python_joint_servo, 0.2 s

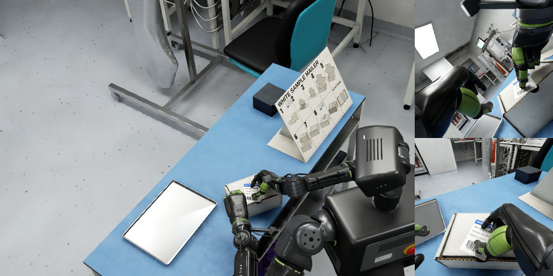R joints 57 -6 -88 87 7 -73 122, 446 239 92, 16 60 -78, 98 -20 5, 17, tips 17 24 124, 15 68 125, 7 44 74, -10 40 66, -21 39 59. L joints -43 43 17 135 -17 -16 52, 389 326 142, 72 1 -69, -68 18 -71, 16, tips 15 -25 125, 15 -68 126, 7 -44 74, -10 -40 66, -21 -39 59. Torso joints 454. Base. Camera -613 558 1593, 67 -11 -73, -27 -96 -11
right.servo_j([0.995, -0.110, -1.532, 1.522, 0.125, -1.266, 2.130])
right.gripper.move(0.017)
right.move_thumb(0.017, 0.024, 0.124)
right.move_index(0.015, 0.068, 0.125)
right.move_middle(0.007, 0.044, 0.074)
right.move_ring(-0.010, 0.040, 0.066)
right.move_little(-0.021, 0.039, 0.059)
left.servo_j([-0.753, 0.753, 0.296, 2.361, -0.293, -0.283, 0.908])
left.gripper.move(0.016)
left.move_thumb(0.015, -0.025, 0.125)
left.move_index(0.015, -0.068, 0.126)
left.move_middle(0.007, -0.044, 0.074)
left.move_ring(-0.010, -0.040, 0.066)
left.move_little(-0.021, -0.039, 0.059)
torso.move(0.454)
base.move(0.000, 0.000, 0.000)

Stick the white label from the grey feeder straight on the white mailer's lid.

right.servo_j([1.011, -0.078, -1.534, 1.518, 0.157, -1.180, 2.074])
right.gripper.move(0.003)
right.move_thumb(0.016, 0.034, 0.122)
right.move_index(0.016, 0.060, 0.123)
right.move_middle(0.006, 0.044, 0.071)
right.move_ring(-0.010, 0.040, 0.063)
right.move_little(-0.020, 0.039, 0.056)
left.servo_j([-0.752, 0.754, 0.296, 2.361, -0.293, -0.284, 0.908])
left.move_little(-0.021, -0.040, 0.059)
